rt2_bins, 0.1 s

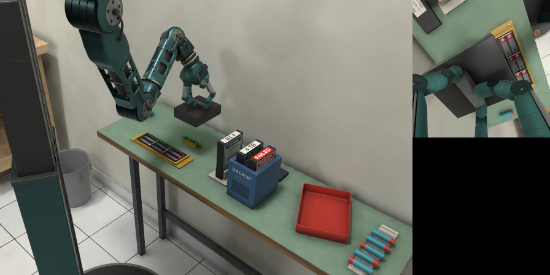R 396 221 196, 1 -1 -100, -87 49 -1, 38, tips 0 -39 152, -1 -1 138, -36 21 152. Base. Camera -1 -1007 927, 28 78 -56, 95 -32 3

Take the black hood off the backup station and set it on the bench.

0 122 146 123 128 127 127 216 128 128 128 128 128 128 128 128 128 128 128 128
